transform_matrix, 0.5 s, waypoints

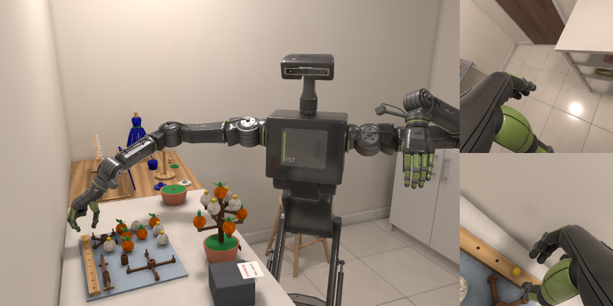R 457 -696 81, 5 -2 -100, 72 -69 5, 36, tips 15 21 125, 24 72 125, 6 73 125, -10 40 66, -21 39 59. L 316 324 330, 0 0 -100, -100 0 0, 96, tips 15 12 123, 21 -106 124, 4 -106 125, -13 -107 122, -28 -104 102. Base. Camera 1459 177 721, -91 -31 -29, -32 95 -1
right matrix: 0.691 0.721 0.052 0.457 0.723 -0.691 -0.015 -0.696 0.025 0.048 -0.999 0.081; gripper: 0.036; thumb: 0.015 0.021 0.125; index: 0.024 0.072 0.125; middle: 0.006 0.073 0.125; ring: -0.010 0.040 0.066; little: -0.021 0.039 0.059
left matrix: 0.000 -1.000 -0.001 0.316 -1.000 0.000 0.000 0.324 0.000 0.001 -1.000 0.330; gripper: 0.096; thumb: 0.015 0.012 0.123; index: 0.021 -0.106 0.124; middle: 0.004 -0.106 0.125; ring: -0.013 -0.107 0.122; little: -0.028 -0.104 0.102
base: 0.000 0.000 0.000

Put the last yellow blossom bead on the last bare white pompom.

right matrix: 0.690 0.722 0.050 0.466 0.723 -0.690 -0.015 -0.693 0.024 0.046 -0.999 0.041; gripper: 0.017; thumb: 0.015 0.031 0.125; index: 0.024 0.064 0.126; middle: 0.006 0.062 0.125; ring: -0.010 0.041 0.066
left matrix: 0.000 -1.000 -0.002 0.317 -1.000 0.000 0.000 0.324 0.000 0.002 -1.000 0.329
